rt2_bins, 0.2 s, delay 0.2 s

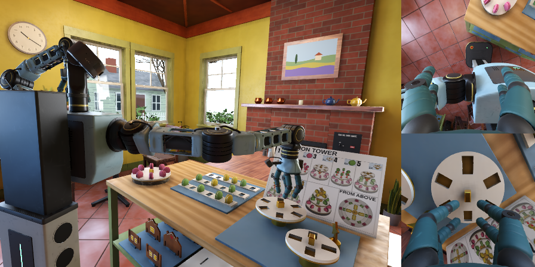R 302 -728 132, 0 -1 -100, 88 48 0, 29, tips 19 -23 131, 19 23 131, -19 23 131, -19 -23 131. L 179 180 453, 0 0 -100, 0 -100 0, 112, tips 19 66 131, 19 -66 131, -19 -66 131, -19 66 131. Base. Camera -514 -678 451, 93 34 -14, 35 -94 3

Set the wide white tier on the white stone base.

0 126 128 111 128 128 126 188 128 128 128 128 128 128 128 128 128 128 128 128 128 128 128 128 128 128 0 128 128 128 128 128 128 128 128 128 128 128 128 128 128 128
